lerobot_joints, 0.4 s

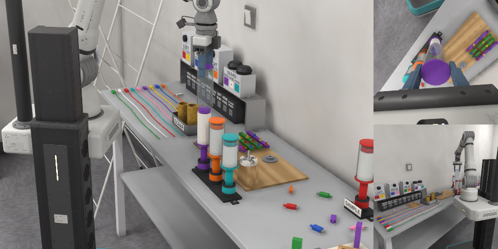R joints 104 12 101 0 68 0, -52 -463 360, 1 0 -100, 97 -23 1, 52. Torso joints 518. Base. Camera -1940 -694 919, 92 14 -36, 15 -99 0
{"j1.pos": 103.7, "j2.pos": 12.0, "j3.pos": 100.5, "j4.pos": 0.3, "j5.pos": 67.7, "j6.pos": -0.3, "grip.pos": 48, "t1.pos": 517.6, "forward.pos": 0.0, "left.pos": 0.0, "turn_left.pos": 0.0}

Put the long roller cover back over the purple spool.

{"j1.pos": 103.7, "j2.pos": 13.0, "j3.pos": 103.1, "j4.pos": 0.2, "j5.pos": 64.0, "j6.pos": -0.3, "grip.pos": 45, "t1.pos": 517.6, "forward.pos": 0.1, "left.pos": 0.0, "turn_left.pos": 0.0}
